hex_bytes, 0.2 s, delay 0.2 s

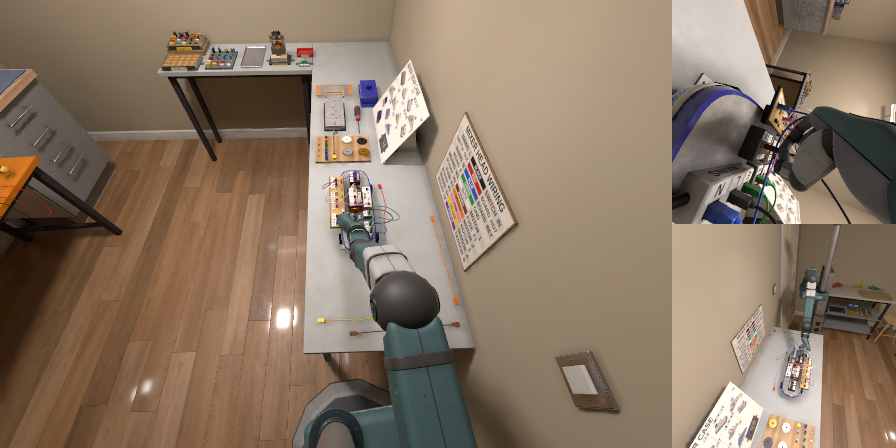R 77 811 535, 48 54 69, -82 0 57, 0, tips 17 45 107, 19 55 108, 6 45 62. Base. Head 82 58. Camera 931, 0 85 53, 100 0 0

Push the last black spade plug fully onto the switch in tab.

8117D87D5800800800FFF800800800800800800800800800800800800800800
